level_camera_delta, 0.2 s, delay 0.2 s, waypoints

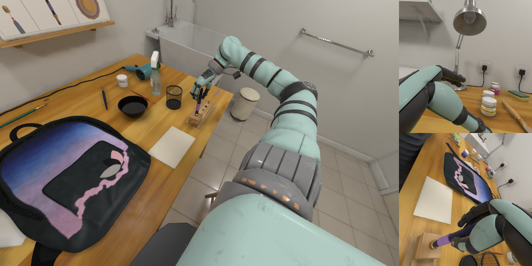R 69 371 508, -1 100 0, -84 0 -54, 19, tips 13 23 105, 20 55 105, 5 55 105. L -456 412 -309, -30 43 85, 91 41 11, 81, tips 13 10 103, 18 -89 104, 3 -89 105. Base. Head -55 43. Camera 532, 14 76 64, 98 -18 0

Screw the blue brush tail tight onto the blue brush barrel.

R499500500500500500489t500506500i500495500m500496500 L500500500500500500500 B501500500 E505499
